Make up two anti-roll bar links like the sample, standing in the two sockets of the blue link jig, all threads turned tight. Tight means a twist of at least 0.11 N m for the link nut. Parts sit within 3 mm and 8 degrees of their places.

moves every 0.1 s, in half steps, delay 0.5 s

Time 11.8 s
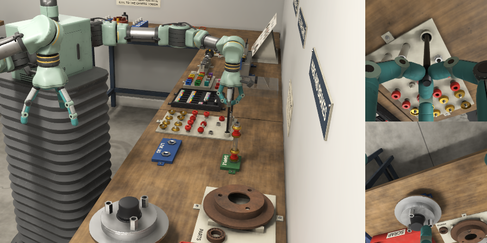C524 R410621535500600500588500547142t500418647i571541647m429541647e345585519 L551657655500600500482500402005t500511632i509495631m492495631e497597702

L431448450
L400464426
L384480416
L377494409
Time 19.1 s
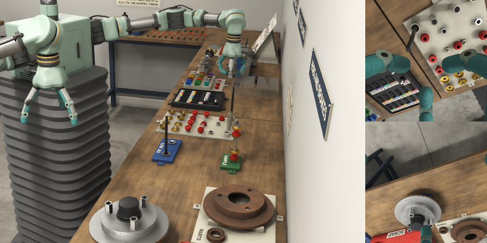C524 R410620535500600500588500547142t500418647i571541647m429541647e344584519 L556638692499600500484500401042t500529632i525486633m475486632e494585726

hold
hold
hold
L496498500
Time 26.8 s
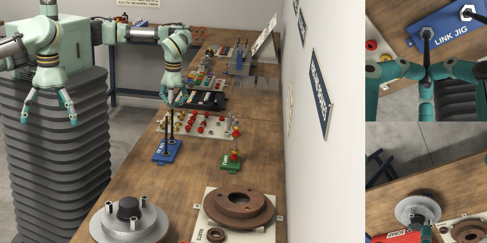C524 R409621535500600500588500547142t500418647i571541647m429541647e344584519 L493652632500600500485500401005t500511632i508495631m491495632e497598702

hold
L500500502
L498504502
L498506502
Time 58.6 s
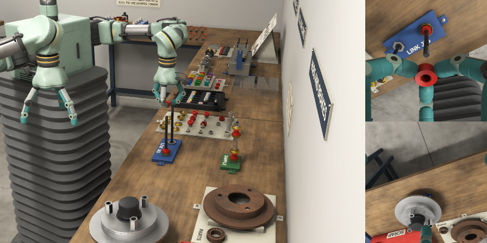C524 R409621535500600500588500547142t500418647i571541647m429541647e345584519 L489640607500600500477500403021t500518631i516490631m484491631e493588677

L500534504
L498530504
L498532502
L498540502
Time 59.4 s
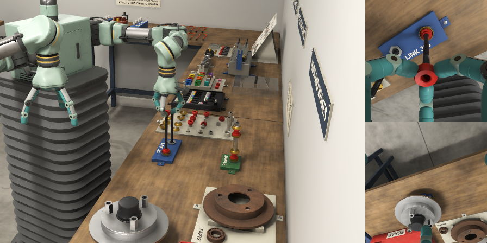C524 R409621535500600500588500547142t500418647i571541647m429541647e345584519 L488649607500600500477500403021t500518631i516490631m484491631e493593677

L498564504498500500500e494556496
L498552502e494548496
L498530504e496530498
hold
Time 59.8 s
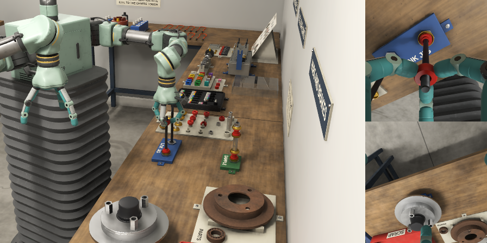C524 R409621535500600500588500547142t500418647i571541647m429541647e345584519 L488659607500600500477500403021t500518631i516490631m484491631e493599677

L500500504
hold
hold
hold
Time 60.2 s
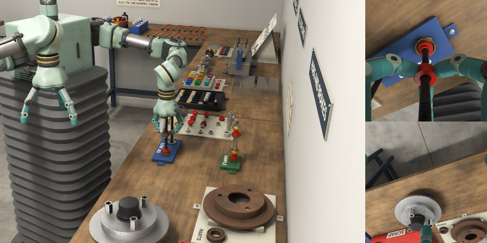C524 R409621535500600500588500547142t500418647i571541647m429541647e345584519 L488670607500600500477500403021t500518631i516490631m484491631e493608677

Lt500491494i487508491m514505490
L498496502t500497498i495503497m505502497
Lt500501500i501500500m499500500
Lt500502500i502499500m498499500
Lt500503500i503498500m497498500
Lt500504500i503498500m497498500
Lt500508501i506496501m493496501
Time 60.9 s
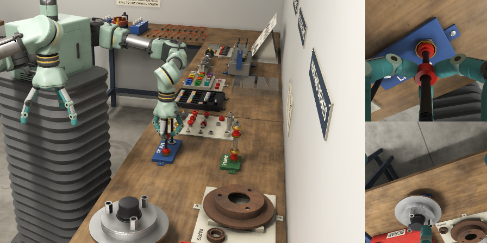C524 R409621535500600500588500547142t500418647i571541647m429541647e345584519 L488672607500600500477500403021t500518631i516490631m484491631e492609678

hold
hold
Li502499500
hold
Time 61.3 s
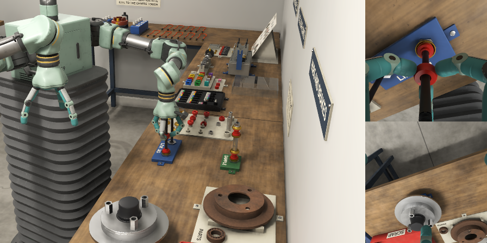C524 R409621535500600500588500547142t500418647i571541647m429541647e345584519 L488671607500600500477500403026t500521631i518489632m482490631e492609678

L500496504i501500500
L500494504
L500486504500498500500
L498472502500496500500
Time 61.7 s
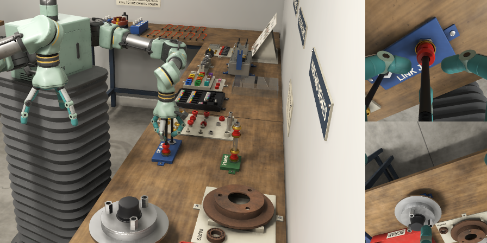C524 R409621535500600500588500547142t500418647i571541647m429541647e345584519 L488671607500600500477500403040t500528632i524486632m476486632e492609677

L498440502500490500500
L498406502500486500500
L500374506500480500500
L499360514500476500500
L498372546500472502500
L498398582500470502500e514452569
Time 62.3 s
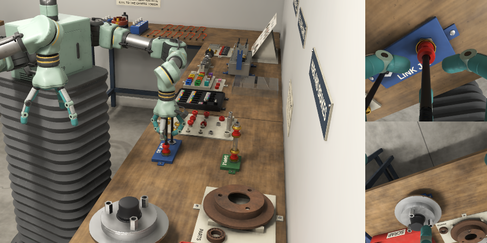C524 R409621535500600500588500547142t500418647i571541647m429541647e345584519 L488670607500600500478500402041t500529632i525486632m476486633e493608678

L500446618500470500500
L501488638500472500500
L500530646502474500500
L500550644502474502500
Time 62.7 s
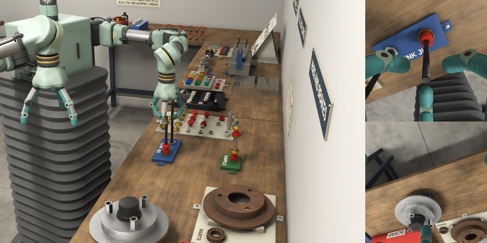C524 R409621535500600500588500547142t500418647i571541647m429541647e345584519 L488651607500600500488500401041t500529632i525486632m476486633e493596678

L499562638502474502500
L499566634500474500500
L497570634500476500500
L497570634500476500500
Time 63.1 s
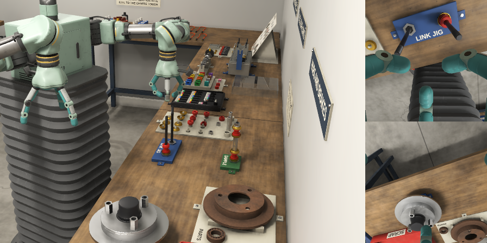C524 R409621535500600500588500547142t500418647i571541647m429541647e345584519 L488639624501600499506499400041t500529632i525486632m476486633e496590694

L497572634502476502500
L499572634502476500500
L499572632500476500500
L499572630500476500500
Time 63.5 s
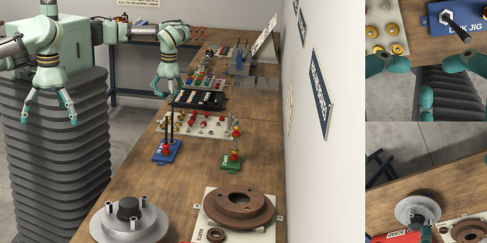C524 R409621535500600500588500547142t500418647i571541647m429541647e344584519 L489649648500600500522500402041t500529632i525486632m476486633e496598718

L500578614500478500500
L499582592500482500500
L499574556500488500500
L498558528
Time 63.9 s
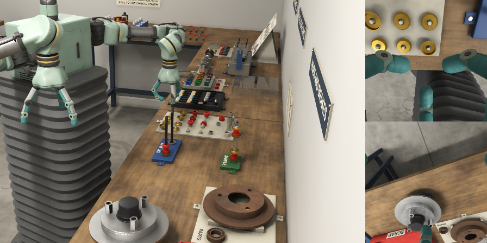C524 R409620535500600500588500547142t500418647i571541647m429541647e344584519 L489662671500600500536500407041t500529632i525486632m476486633e489606742

L498534508
hold
hold
hold
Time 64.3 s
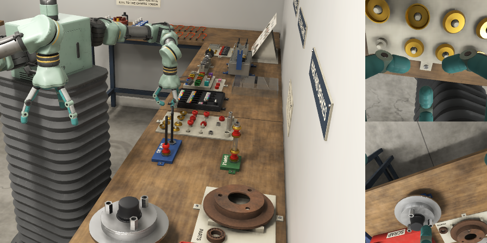C524 R409620535500600500588500547142t500418647i571541647m429541647e345584519 L489675692500600500548500412041t500529632i525486632m476486633e477609761

hold
hold
hold
L500498500
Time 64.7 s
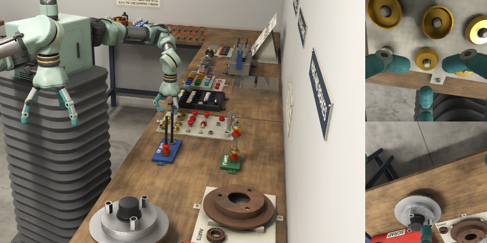C524 R410621535500600500588500547142t500418647i571541647m429541647e345584519 L489684696499600500551500414041t500529632i525486632m476486633e474611763

L500498498
hold
hold
hold
L498516502
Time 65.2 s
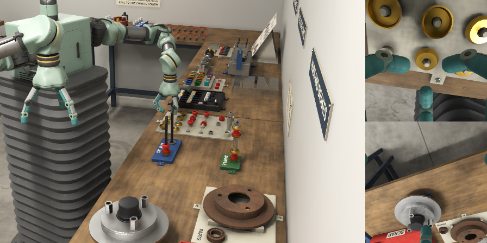C524 R410620535500600500588500547142t500418647i571541647m429541647e345584519 L489684696499600500551500414041t500529632i525486632m476486633e474611763

L498534504
L498548504
L498546502
L498530502500500498500
hold
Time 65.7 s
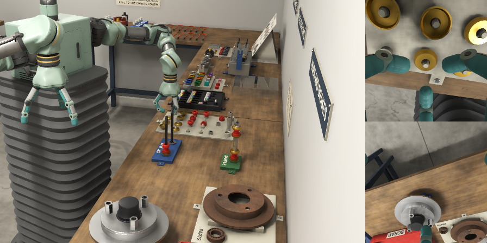C524 R410620535500600500588500547142t500418647i571541647m429541647e345584519 L489684695500600500551500414041t500529632i525486632m476486633e475611763

Lm499500501
L498504502
Li501500501
Lt500496500i498502501m502502501
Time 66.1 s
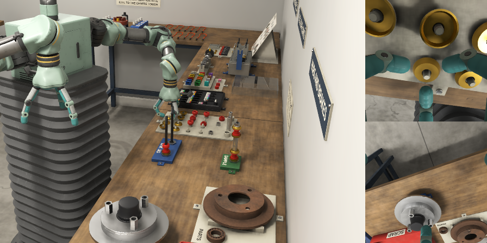C524 R410620535500600500588500547142t500418647i571541647m429541647e345584519 L489691696499600500550500414041t500529632i525486632m476486633e474614762

Lt500495501i497502501m503502501
hold
Lt500497501i497502501m503502501
Lt500498500i497502501m503502501
Lt500502500i496502501m499500501
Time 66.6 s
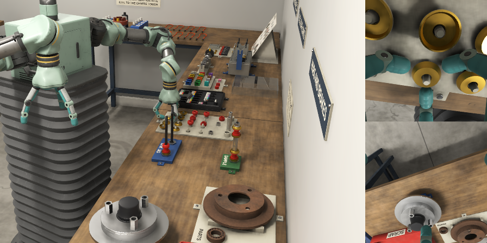C524 R409621535500600500588500547142t500418647i571541647m429541647e345584519 L489692695500600500550500414041t500529632i525486632m476486632e474615762

Lt500499499i497502499m503502499
Lt500494496i491505494m510505494
Lt500488493i486508490m516508490
Lt500488494i485508490m516509490
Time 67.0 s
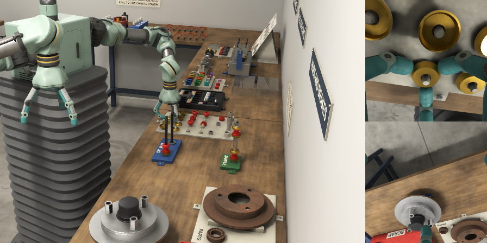C524 R409621535500600500588500547142t500418647i571541647m429541647e345584519 L489692695501600500550499414033t500524632i521488632m479488632e475615762

hold
Lt500490495
hold
hold
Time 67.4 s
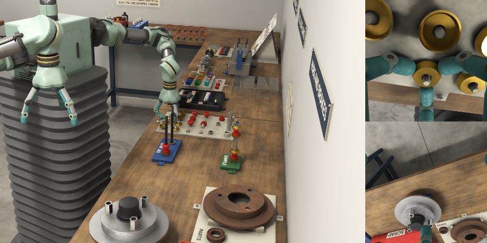C524 R409621535500600500588500547142t500418647i571541647m429541647e345584519 L489692695500600500550500414030t500524631i519489631m480489631e475615762

L498486502
L498470502
L498446494
L497428480
L497412446
L499404410
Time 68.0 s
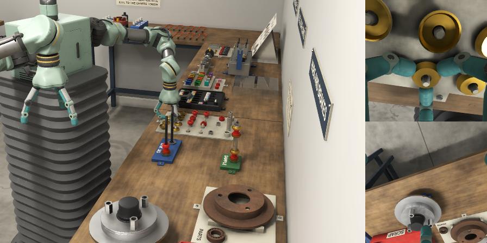C524 R410620535500600500588500547142t500418647i571541647m429541647e345584519 L489692695501600500550499414028t500522631i519489630m481489630e474615762

L498404382
L499408372
L499410368500502500500
L499410368
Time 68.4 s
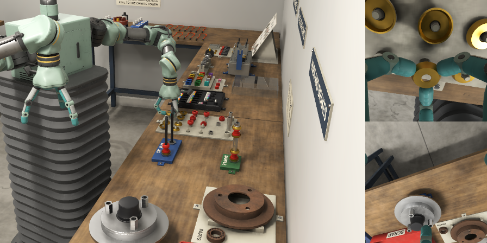C524 R410620535500600500588500547142t500418647i571541647m429541647e345584519 L489685694500600500550500414028t500522631i519489630m481489630e475612762

L497410370
L497412370
L497412370
L497416368500502500500
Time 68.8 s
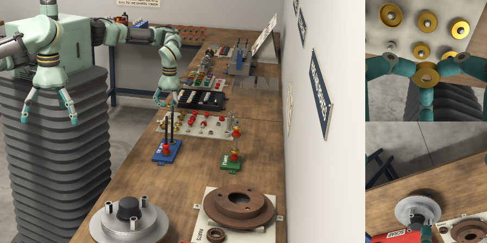C524 R410620535500600499588500547142t500418647i571541647m429541647e345584519 L489669677500600500550500414028t500522631i519489630m481489630e486610747

L499426364
L500442360
L500464360
L499484370
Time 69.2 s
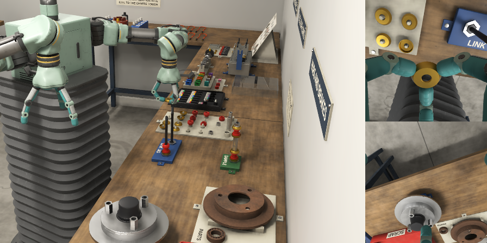C524 R410621535500600500588500547142t500418647i571541647m429541647e345584519 L489654653500600500550500413028t500522631i519489630m481489630e495604723

L498496396
L498500426
L500500462498500500500
L501498486
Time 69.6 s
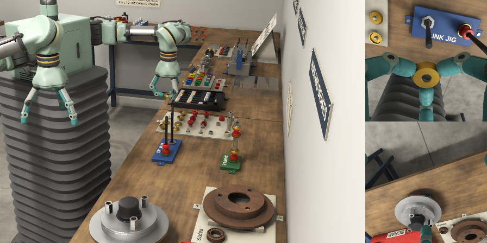C524 R409621535500600500588500547142t500418647i571541647m429541647e345584519 L489641629500600500549500413028t500522631i519489630m481489630e497594698

hold
hold
hold
Li486508492m514510491
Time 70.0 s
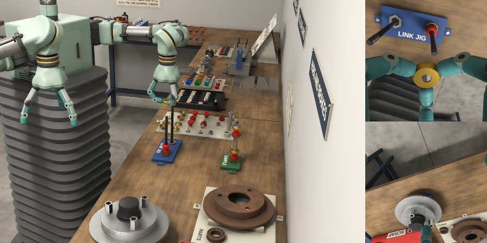C524 R409621534500600500588500547142t500418647i571541647m429541647e345584519 L488639609500600501549501413028t500522631i519489630m481489630e493591678

hold
L498498504
L498498506
hold
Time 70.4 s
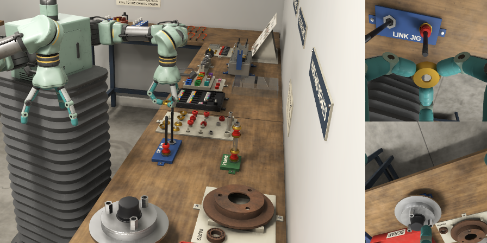C524 R410620535500600500588500547142t500418647i571541647m429541647e345584519 L489639606500600500549500413028t500522631i519489630m481489630e493591676

hold
hold
L498512504
L498530504
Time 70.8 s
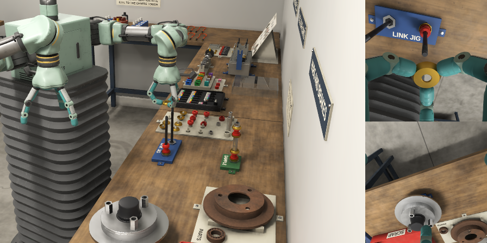C524 R409621534500600500588500547142t500418647i571541647m429541647e345584519 L489639606500600500549500413028t500522631i519489631m481490631e493591676

L498548506e502546498
L500554506e500550496
L500546504e500538500
L500536504e498528496
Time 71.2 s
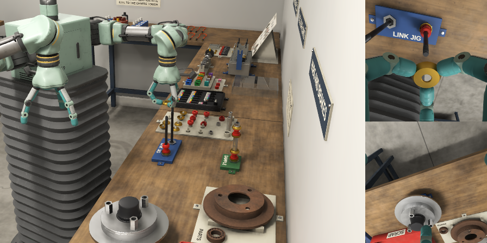C524 R409621535500600500588500547142t500418647i571541647m429541647e345584519 L488639607500600500549500413028t500522631i519489631m481490631e493591676

L498528504e498522496
L496530504
L498546504
L500560504
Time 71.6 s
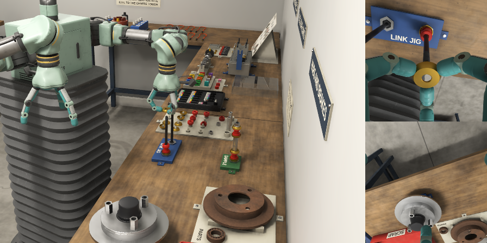C524 R409621535500600500588500547142t500418647i571541647m429541647e345584519 L488646607500600500549500413028t500522631i519489631m481490631e493597677

L500570502
L500572502
L498564502
L498552504
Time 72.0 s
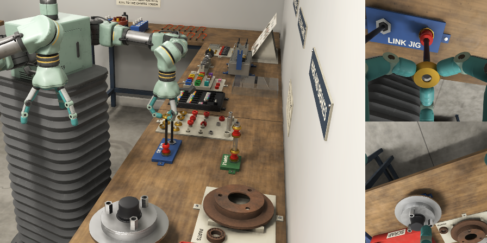C524 R409621535500600500588500547142t500418647i571541647m429541647e344584519 L488654607500600500549500413028t500522631i519489631m481490631e493601677

L498530504
hold
L500500502
Li487509491m515508490
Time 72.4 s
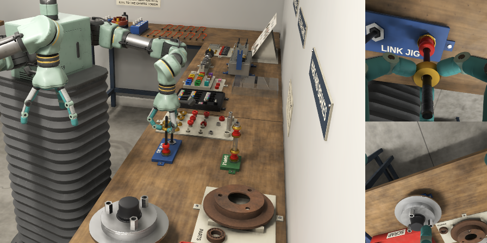C524 R410621535500600500588500547142t500418647i571541647m429541647e345584519 L488666607500600500549500413028t500522631i519489631m481490631e492609677

hold
Lt500492496i490507494m512507493
Lt500497499i496502498m504503498
L498494504t500501500i500499500m499500500
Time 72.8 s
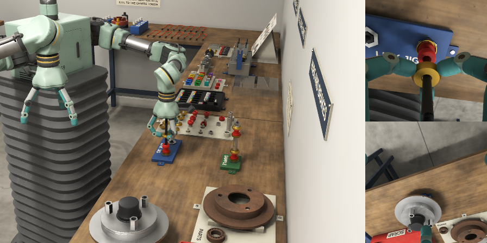C524 R409621535500600500588500547142t500418647i571541647m429541647e344584519 L488672607500600500549500413028t500522631i519489631m481490631e492614678

Lt500502499i501498500m498500500
L500490504t500503499i502498500m497499500
L500478502t500503500i502498500m497499500
L500456502t500502500
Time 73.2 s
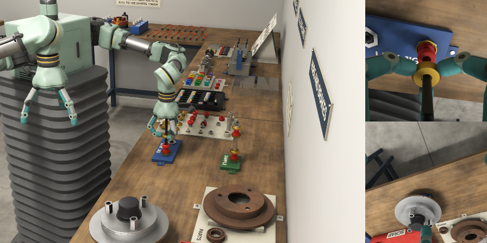C524 R409621535500600500588500547142t500418647i571541647m429541647e344584519 L488672607500600500549500413028t500523631i519490631m481489631e492614678

L500416504i502499500m498499500
L504384508t500501501i502499501m499498501
L524374531t500501501i502499501m499498501
L549392559t500501501e517432547
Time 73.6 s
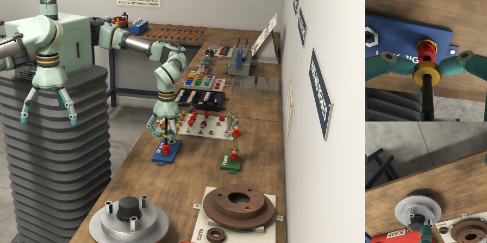C524 R409621535500600500588500547142t500418647i571541647m429541647e344584519 L488671607500600500549500413034t500526631i521488631m478489631e492613678

L577436592
L592476609
L602510620
L604524618
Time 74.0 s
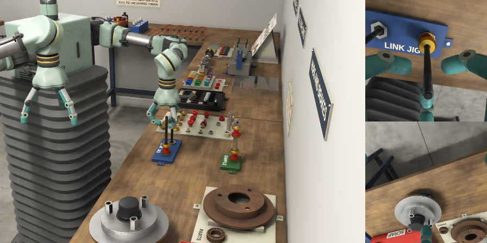C524 R410621535500600500588500547142t500418647i571541647m429541647e344584519 L489657607500600500549500413039t500528632i523487632m476487632e493605678

L602530618
L600534618
L600534618
L600536618e495520562
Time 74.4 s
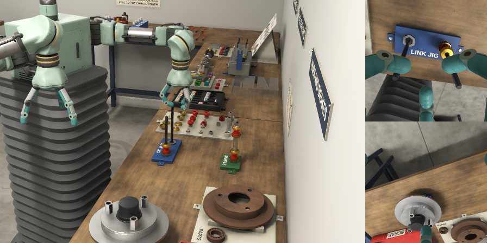C524 R409621535500600500588500547142t500418647i571541647m429541647e345584519 L502646622500600500549500413040t500528632i524486632m476486632e496596690

L600534616
L600536616
L600534616
L598536615
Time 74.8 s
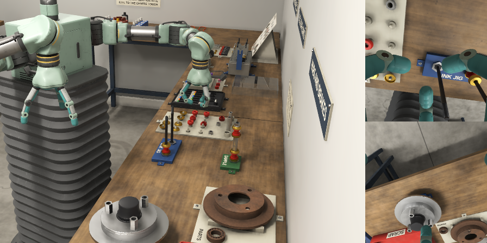C524 R409621535500600500588500547142t500418647i571541647m429541647e344584519 L520652642500600500549500413040t500528632i524486632m476486632e497597707

L588546605
L573558588
L549562559
L526554531
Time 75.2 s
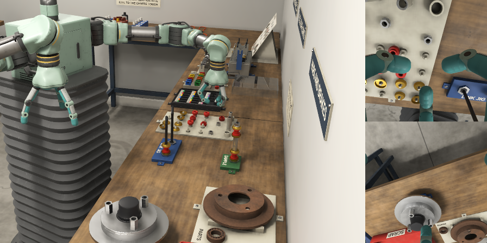C524 R410620535500600500588500547142t500418647i571541647m429541647e344584519 L538658662499600500549500413040t500528632i524486632m476486632e496600718

L507534510
hold
L496500500500498498500
hold
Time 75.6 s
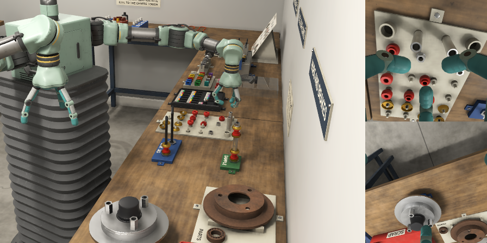C524 R410620535500600500588500547142t500418647i571541647m429541647e344584519 L554667680499600500549500413040t500528632i524486632m476486632e496603720

hold
hold
hold
hold
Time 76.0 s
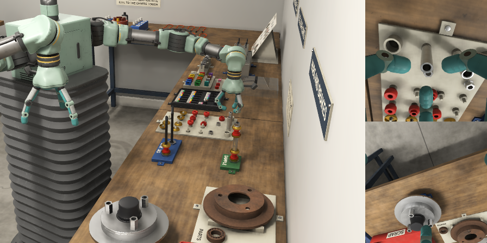C524 R410621535500600500588500547142t500418647i571541647m429541647e344584519 L556674682499600500549500413040t500528632i524486632m476486632e496607718

hold
L496496500
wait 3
L496516502t500494500i496502500m504502500
L496534502
L496548504
L498544502t500497500i496502500m504502500
L498528502t500498500i496502500m504502500
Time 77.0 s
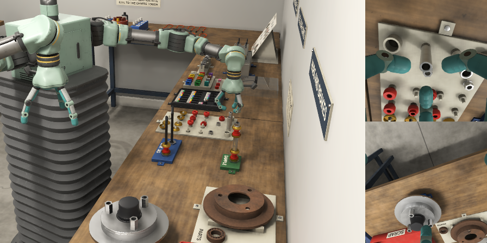C524 R410620535500600500588500547142t500418647i571541647m429541647e344584519 L556673682500600500549500413040t500528632i524486632m476486632e496607718

Lt500498500i496502500m504502500
Lt500501500i500501500m500501500
Lt500497499i496503498m504503498
Lt500498500i499501500m501501500
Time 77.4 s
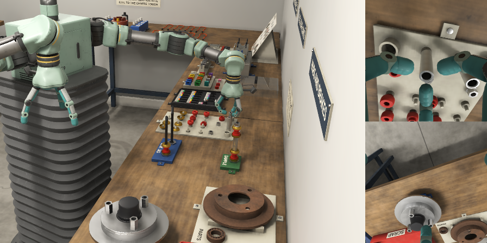C524 R410621535500600500588500547142t500418647i571541647m429541647e344584519 L556679682500600500550500413031t500523632i521488632m479488632e495609718

Lt500497499i496502498m504502498
Lt500496500i497501501m503501501
hold
Lt500496501i497501502m503501502
Lt500496501i496502501m503502501
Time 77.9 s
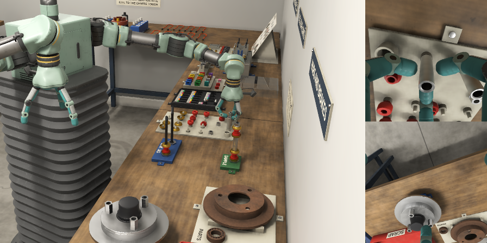C524 R410620535500600500588500547142t500418647i571541647m429541647e344584519 L556682682500600500549500413025t500521632i517490632m483490632e495611717

Lt500501500i498501500m500501500
Lt500498498i495503496m505503496
Lt500493494i490506491m511506491
Lt500490493i487508489m514508489
